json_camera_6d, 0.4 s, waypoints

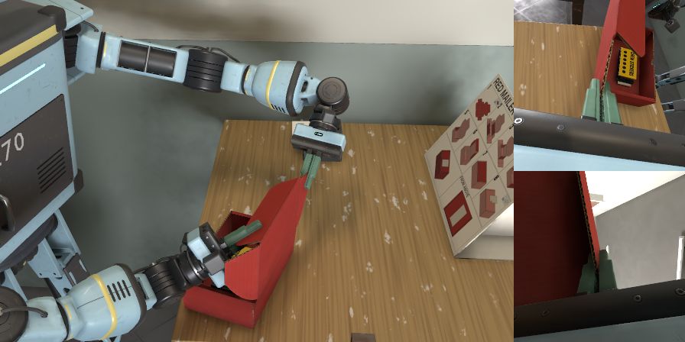R 0 109 1073, 86 -52 -3, -50 -81 -32, 2. L 106 25 1245, -32 93 -19, -92 -26 28, 2. Base. Camera 917, -1 -82 -58
{"right": {"position": [0.000, 0.109, 1.073], "rotation": [-0.136, -0.290, 0.947, -0.499, -0.806, -0.319], "gripper": 0.002}, "left": {"position": [0.106, 0.025, 1.245], "rotation": [-0.211, -0.269, -0.940, -0.924, -0.258, 0.281], "gripper": 0.002}, "base": [0.000, 0.000, 0.000]}

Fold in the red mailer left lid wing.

{"right": {"position": [-0.003, 0.102, 1.069], "rotation": [-0.200, -0.412, 0.889, -0.283, -0.845, -0.455], "gripper": 0.000}, "left": {"position": [0.106, 0.025, 1.245], "rotation": [-0.203, -0.267, -0.942, -0.925, -0.263, 0.274], "gripper": 0.000}, "base": [0.000, 0.000, 0.000]}
